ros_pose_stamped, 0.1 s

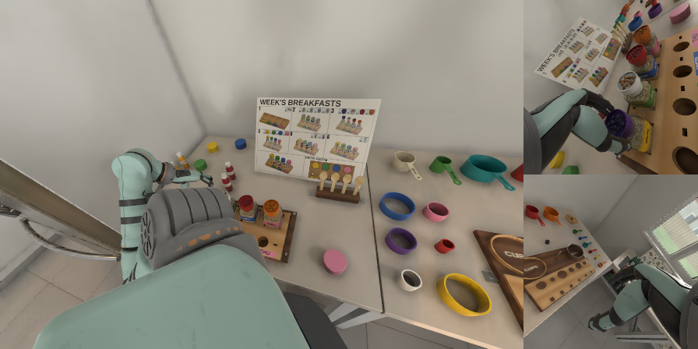R 488 -169 1145, 0 0 -100, 81 -58 0, 63, tips 12 1 105, 18 77 106, 3 77 105. L 40 517 914, 1 -1 -100, -100 -10 -1, 54, tips 13 -5 105, 18 -72 106, 3 -73 106. Base. Head 63 42. Camera 109 75 1343, 23 66 -71, 88 -45 -14
right_pose: {position: {x: 0.4879, y: -0.1687, z: 1.1448}, orientation: {x: -0.889, y: -0.457, z: 0.002, w: 0.002}}
right_gripper: {position: 0.0630}
right_thumb: {thumb_x: 0.0122, thumb_y: 0.0013, thumb_z: 0.1047}
right_index: {index_x: 0.0181, index_y: 0.0767, index_z: 0.1057}
right_middle: {middle_x: 0.0029, middle_y: 0.0770, middle_z: 0.1054}
left_pose: {position: {x: 0.0400, y: 0.5166, z: 0.9142}, orientation: {x: -0.741, y: 0.671, z: -0.006, w: 0.002}}
left_gripper: {position: 0.0544}
left_thumb: {thumb_x: 0.0129, thumb_y: -0.0055, thumb_z: 0.1045}
left_index: {index_x: 0.0178, index_y: -0.0724, index_z: 0.1056}
left_middle: {middle_x: 0.0030, middle_y: -0.0725, middle_z: 0.1055}
base: {forward: 0.0000, left: 0.0000, turn_left: 0.000}
head: {pan: 1.100, tilt: 0.732}

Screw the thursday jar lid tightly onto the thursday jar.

right_pose: {position: {x: 0.4879, y: -0.1685, z: 1.1449}, orientation: {x: -0.889, y: -0.457, z: 0.001, w: 0.001}}
right_gripper: {position: 0.0629}
right_thumb: {thumb_x: 0.0123, thumb_y: 0.0008, thumb_z: 0.1047}
right_middle: {middle_x: 0.0030, middle_y: 0.0774, middle_z: 0.1054}
left_pose: {position: {x: 0.0487, y: 0.5166, z: 0.9377}, orientation: {x: -0.735, y: 0.678, z: -0.006, w: 0.001}}
left_gripper: {position: 0.0545}
left_thumb: {thumb_x: 0.0131, thumb_y: -0.0056, thumb_z: 0.1045}
left_index: {index_x: 0.0177, index_y: -0.0726, index_z: 0.1056}
left_middle: {middle_x: 0.0037, middle_y: -0.0729, middle_z: 0.1056}
head: {pan: 1.098, tilt: 0.733}
